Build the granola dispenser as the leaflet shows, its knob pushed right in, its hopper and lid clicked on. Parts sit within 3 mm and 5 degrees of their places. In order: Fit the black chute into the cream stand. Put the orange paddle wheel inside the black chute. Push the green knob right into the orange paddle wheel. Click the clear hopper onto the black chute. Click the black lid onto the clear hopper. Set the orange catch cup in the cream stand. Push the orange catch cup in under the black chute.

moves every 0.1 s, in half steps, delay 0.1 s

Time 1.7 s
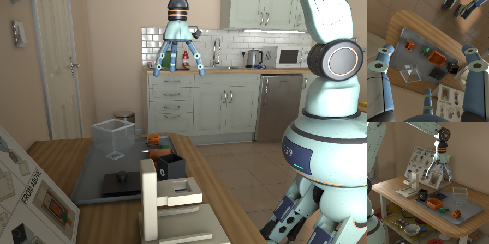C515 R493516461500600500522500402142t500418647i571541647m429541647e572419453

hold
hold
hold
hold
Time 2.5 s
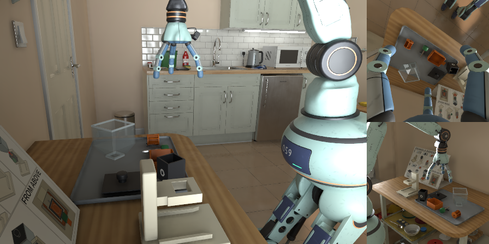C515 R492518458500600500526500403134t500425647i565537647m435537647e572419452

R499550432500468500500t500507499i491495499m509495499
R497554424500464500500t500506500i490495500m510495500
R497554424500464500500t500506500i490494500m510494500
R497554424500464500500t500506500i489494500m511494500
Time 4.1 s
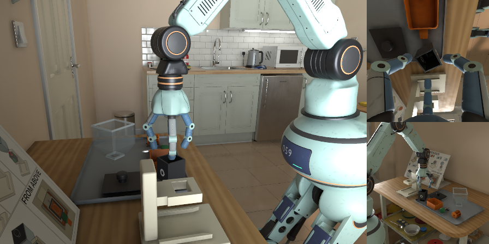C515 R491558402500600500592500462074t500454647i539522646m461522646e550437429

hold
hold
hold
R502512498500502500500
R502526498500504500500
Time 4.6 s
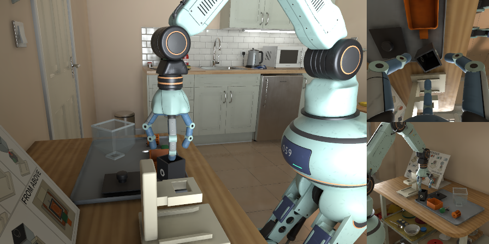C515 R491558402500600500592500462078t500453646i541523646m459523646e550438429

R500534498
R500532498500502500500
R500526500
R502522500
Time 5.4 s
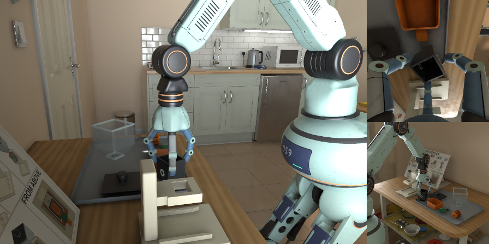C515 R491568402500600500591500460078t500453646i541523646m459523646e546442427

R500500500
hold
Rt500505500i496498500m504498500
hold
Rt500505500i496498500m504498500
Rt500505500i496498500m504498500
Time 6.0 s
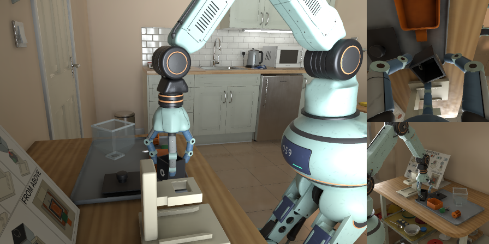C515 R491568402500600500591500460072t500456646i538522647m462522647e546442427

Rt500505500i496497500m504497500
Rt500505500i496497500m504497500
Rt500505500i496497500m504497500
Rt500499500i496498500m501500500
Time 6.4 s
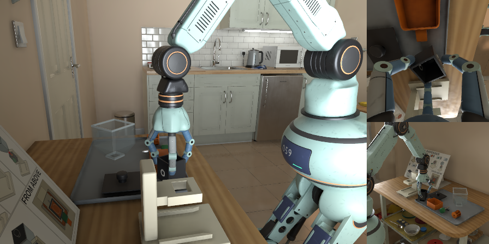C515 R491568402500600500591500460062t500462646i534519647m466520647e546442427

Rt500499500i496498500
Ri496498500
Ri499500500
Rt500507499i492496498m509495498
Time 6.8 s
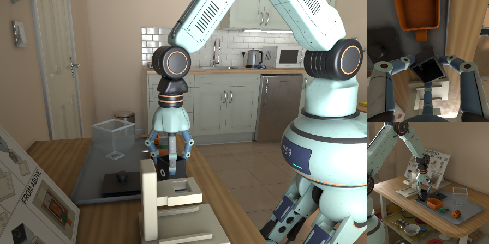C515 R491568402500600500591500460060t500461647i530517647m466520647e546442427

Rt500513497i485491495m517490495
Rt500518495i479488491m522487492
hold
Ri481490492m520488493
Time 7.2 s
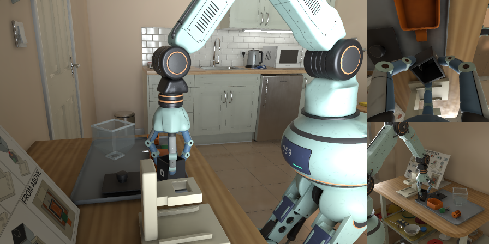C515 R491569402500600500591500460054t500464646i528516646m469519646e546442427

hold
hold
R500474500
R500448494500502500500
R504432472500512500500
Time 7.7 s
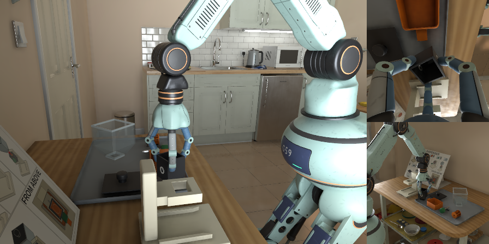C515 R491565402500600500591500459054t500464646i527516646m469519646e547441427

R510428449500522500500
R513426427502530500500
R514434417502534500500
R514444413500534502500
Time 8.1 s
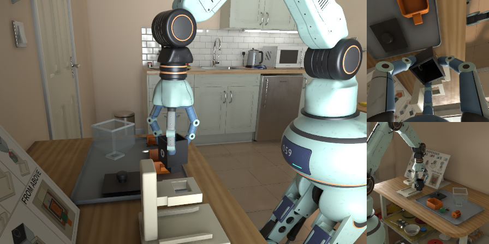C515 R493548387499600501581501441054t500464646i527516646m469519646e555435424

R514450409500532502500
R515462403500524500500
R515480403498516500500i482490493m519487493
R514496421498508500500
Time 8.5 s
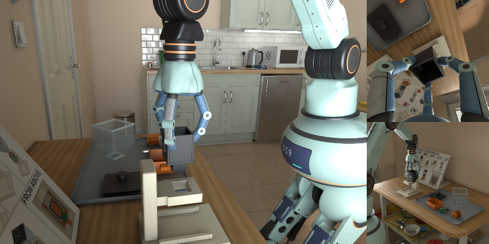C515 R496540369499600502569502428054t500464646i527516646m469519646e557436418

R510502441
R504502470
R501502490
hold
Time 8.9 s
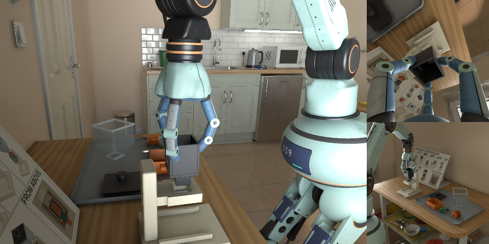C515 R498540359499600501568502426054t500464646i527516646m468519646e557440411

hold
hold
R504502504498502502500
R506506506
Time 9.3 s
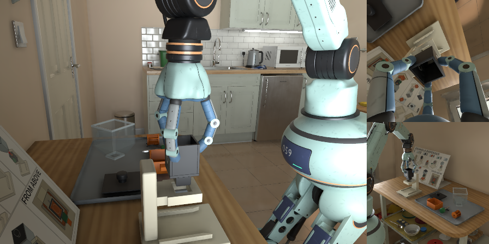C515 R498540359499600501568501426054t500464646i527516646m468519646e557440411

R504512504498500502500
R502516502
R500518500
R500520500
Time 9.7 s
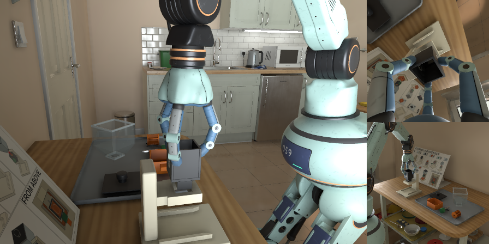C515 R499543360498600499567501426054t500464646i527516646m468519646e557439412

R500520500
R500522500
R500518500
R500514500
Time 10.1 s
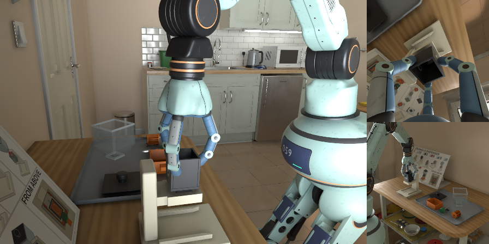C515 R499548360498600499567501426054t500464646i527515646m468518646e556441411

hold
hold
hold
R500502500t500508498i491495497m510493497
Rt500501500i499500500m501500500
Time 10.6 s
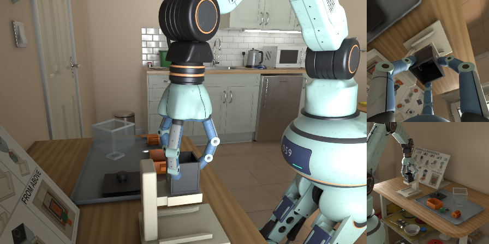C515 R499549360497600499567501426053t500464646i527515646m468518646e556441411

Rt500498500i502501500m498501500
Rt500496500i504502500m497502500
Rt500490500i513507500m492505500
Rt500488500i514508501m489506500
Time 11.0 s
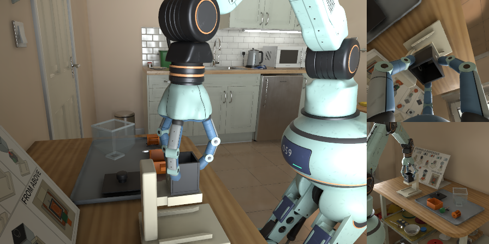C515 R499549360498600499567501426059t500461647i529516646m466520647e555442411

Rt500492500m493504500
Rt500497500i505503500m498501500
hold
hold
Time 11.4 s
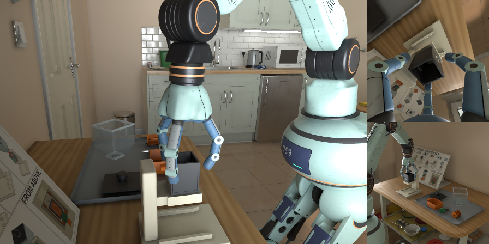C515 R499549360498600499567501426082t500451647i542524647m457525647e555442411

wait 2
R500476500t500512500i489494500m510494500
R500454506500502500500
R494448532500506500500t500512500i489494500m510494500
R488454559500510500500t500512500i489494500m511494500
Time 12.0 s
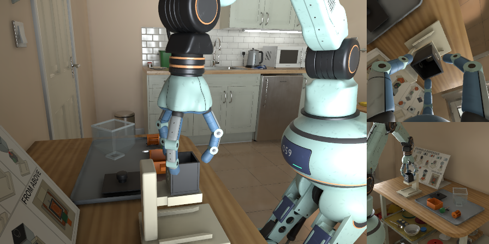C515 R499544360497600499567501426066t500459647i535520647m464521647e557439412

R482470581500512500500t500512500i489494500m511494500
R477490593500512498500t500513500i489494500m511494500
R477504597500514498500t500513500i489494500m511493500
R477512599502516500500t500512500i489494500m511493500
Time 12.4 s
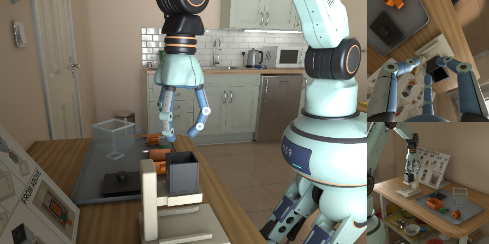C515 R495538376498600499560501420038t500474647i523513647m476514647e559433421

R477520599502516500500t500503498i496498498m504497498
R479526595500514498500t500508497i489494495m511494495
R477528595500514498500t500503499i497498498m504498498
R477528595502514500500t500508497i491495496m510495496
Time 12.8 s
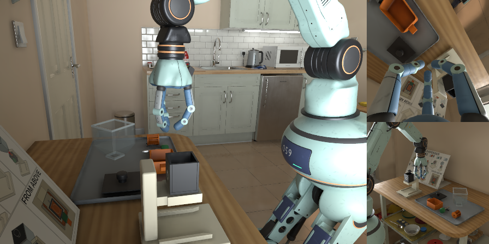C515 R490542398498600499551500414016t500484645i513508645m486508645e557431430

R477530595502516500500t500511495i487492493m513492493
R479530593502516500500t500512494i485491491m515491491
R477528593500514500500t500496503i504502503m496502503
R477528593500514500500i504503503m497502503
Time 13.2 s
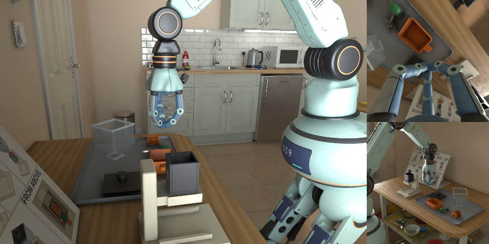C515 R485548419499600500540500408000t500492643i506503642m494503642e553433437

R477530595502514500500i504503503m497503503
R479530595502514500500t500497502i504503503m496503503
R479528595500516500500t500498501m497502502
R477528593500516500500i502501501
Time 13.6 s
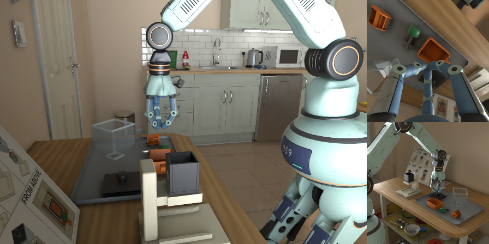C515 R480555442499600500529500404009t500487646i511506646m490506646e546437448

R477528593502514500500
R479530595502514500500
R477528595502514500500
R480526589500514500500
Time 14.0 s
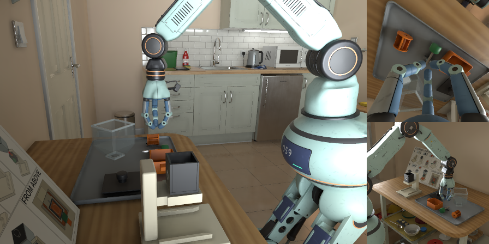C515 R475562463500600500518500402011t500486647i512507646m489507647e540443457

R483522569500512500500
R488518551502508500500
R494508528502504500500
hold
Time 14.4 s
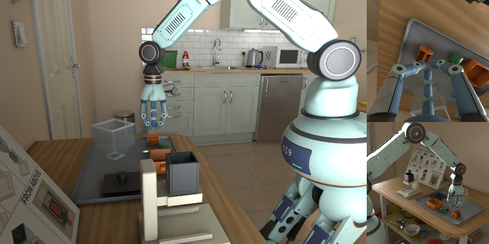C515 R472566475500600500511500401011t500486647i512507646m489507647e537447462

hold
hold
hold
R496508502494496500500
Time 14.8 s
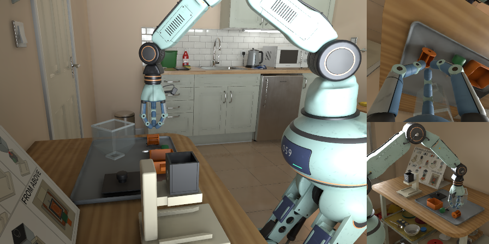C515 R472566477500600500510500401011t500486647i512507646m489507647e537447463

R494516504488490499500
R494520506486488497500
R494522504486488497500
R496524502
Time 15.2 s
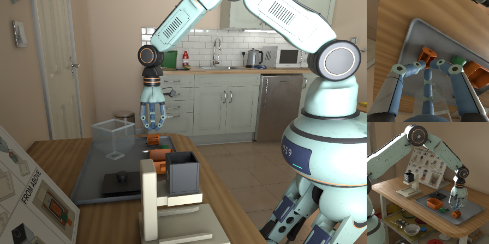C515 R471569477501600493516493401011t500486647i512507646m489507647e535450465

R500526498
R502524496
R500518498
R500510500
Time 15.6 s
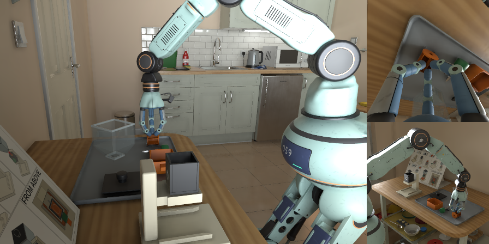C515 R470574477502599490519490402011t500486647i511507646m489507647e533454467

Rm497500500
hold
R500502500500498500500i503499501
Rm496499501
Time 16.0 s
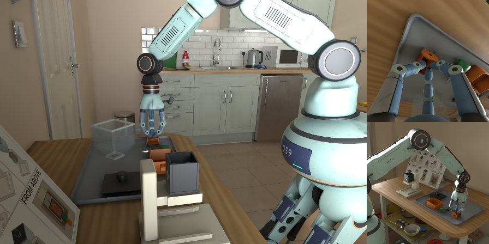C515 R470575477502599490519490402010t500486647i510507646m490507646e532455467

hold
Rt500505500i499497501m500498501
Ri498497501m501498501
Rt500505500i497497501m502498501
Rt500500499i496497500m503497501
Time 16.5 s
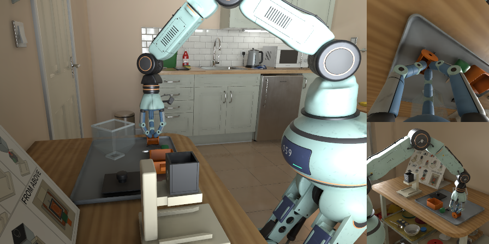C515 R470575477502599490520490402006t500489647i509506647m491506646e532455467

Rt500499499i495496499m499500500
Rt500505498i496496497m503497498
Rt500510496i491493493m509494494
Rt500515493i486491489m515491490
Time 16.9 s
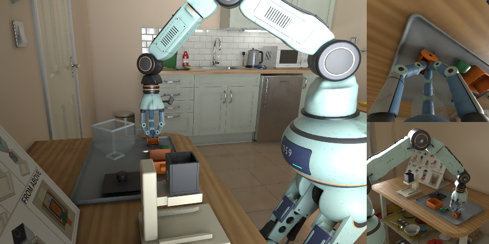C515 R470575477502599490520490402003t500489647i506505647m492506646e532455467

Ri485490489m515491490
Rm514491491
Ri486490490
hold
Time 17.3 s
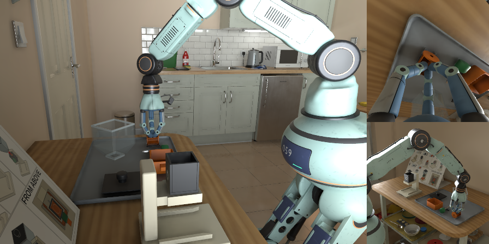C515 R470575477502599490520490402000t500491646i505505646m494505646e532455467

hold
R500476500
R500452494
R508442469
R514444441
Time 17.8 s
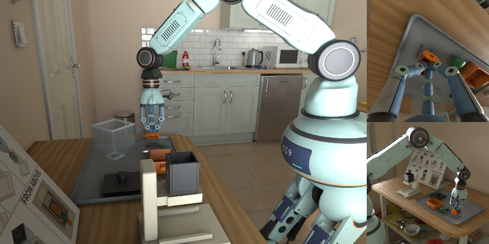C515 R471568475502599490520490402000t500491646i505505646m494505646e534452466

R520454419502500500500
R523464407
R523468403502500500500
R523468405
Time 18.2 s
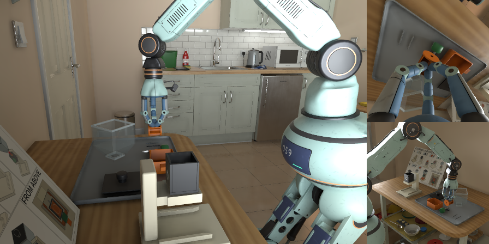C515 R475559457501600491520491402000t500491646i505505646m494505646e541442457

R523470405502498500500
R523470403502498500500
R523470403
R523468403502500500500
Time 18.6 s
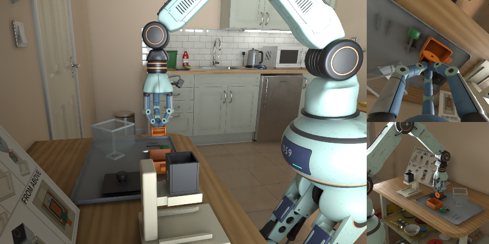C515 R480552437501600493520493402000t500491646i505505646m494505646e547436447

R523470403
R523470407
R523468405502498500500
R523468405
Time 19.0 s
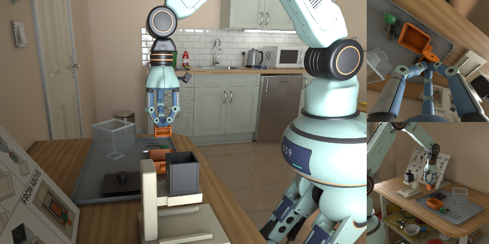C515 R485545416501600495521495402000t500491646i505505646m494505646e552432439

R523470403
R523470403502500500500
R523470405
R523470403
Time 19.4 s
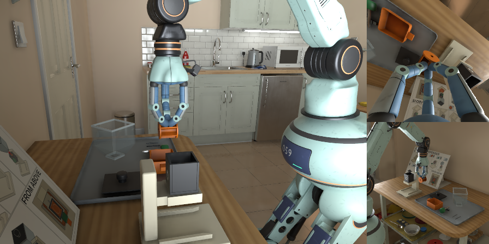C515 R490539395500600497521497402000t500491646i505505646m494505646e557431431

R523472403500498500500
R521476405502498500500
R523482403
R523490407t500514493i487490491
